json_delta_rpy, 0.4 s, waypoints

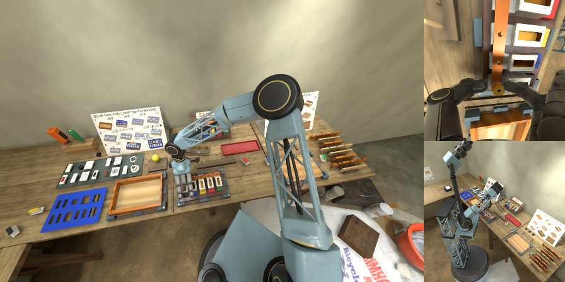R 193 581 55, -12 -13 -98, -68 -71 18, 29, tips 0 -25 158, 30 123 158, 0 27 161, -30 122 160. Base. Head 35 52. Camera 1 253 863, 50 35 -79, 58 -82 0

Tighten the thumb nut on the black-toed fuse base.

{"arm": {"position": {"x": -34.2, "y": 7.7, "z": 4.1}, "rotation": {"roll": 0.0, "pitch": 0.0, "yaw": -0.1}, "grip": 0.16, "thumb": {"thumb_x": 0.0, "thumb_y": -0.1, "thumb_z": 0.1}, "index": {"index_x": 0.0, "index_y": 1.6, "index_z": -1.6}, "middle": {"middle_x": 0.0, "middle_y": -4.1, "middle_z": -1.9}, "ring": {"ring_x": 0.0, "ring_y": 3.6, "ring_z": -3.6}}, "head": {"pan": -0.2, "tilt": 0.0}}
